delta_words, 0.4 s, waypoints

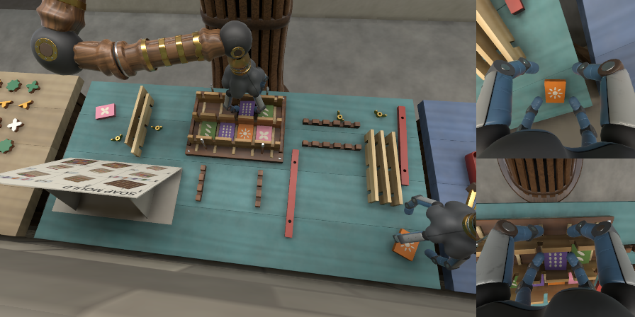R -11 729 477, 8 100 5, 62 -1 -79, 73, tips 0 -46 178, 44 0 177, 2 47 178, -48 -2 178. L 470 735 29, 0 100 0, 97 0 24, 95, tips 0 57 179, 58 0 179, 0 -57 179, -57 0 179. Base. Camera 1604, -6 94 33, 100 6 0

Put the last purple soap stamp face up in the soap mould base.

R down 9 near 1 tipaway 0 close 3t500500500i500500500m498497499r503502499 L right 0 open 1t500500500i501500499m500500500r500500500 B500500500
